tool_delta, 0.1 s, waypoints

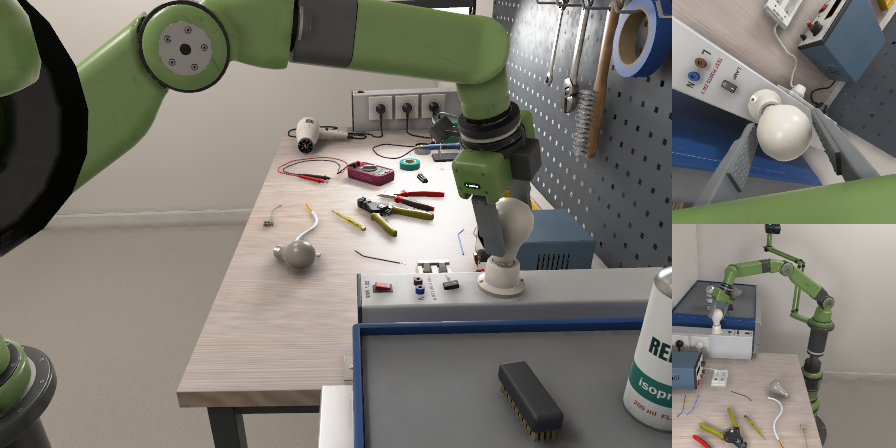R 204 286 570, 30 93 22, 60 -36 71, 68. Camera 1305, -2 43 90, 100 4 0

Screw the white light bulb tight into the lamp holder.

R501500500484511401500
